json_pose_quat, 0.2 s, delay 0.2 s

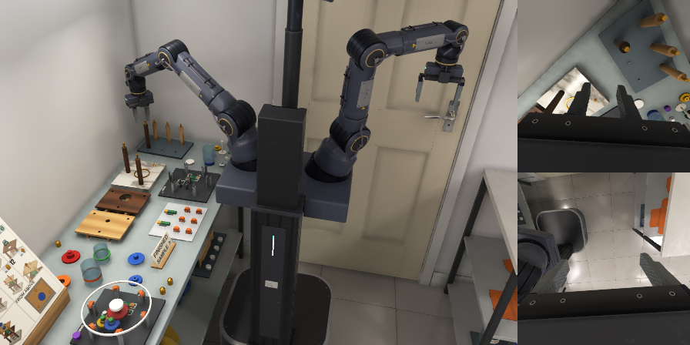R 149 -468 510, 0 0 -100, 0 -100 0, 110. L 310 709 202, -1 0 -100, 73 -69 0, 40. Base. Camera -1380 -196 1165, 81 18 -56, 22 -97 2
{"right": {"position": [0.149, -0.468, 0.510], "rotation": [0.001, -1.000, 0.000, 0.001], "gripper": 0.110}, "left": {"position": [0.310, 0.709, 0.202], "rotation": [0.001, 0.918, 0.397, -0.004], "gripper": 0.040}, "base": [0.000, 0.000, 0.000]}

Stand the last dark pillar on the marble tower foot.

{"right": {"position": [0.150, -0.468, 0.509]}, "left": {"position": [0.371, 0.730, 0.195], "rotation": [0.000, 0.816, 0.579, 0.001]}}
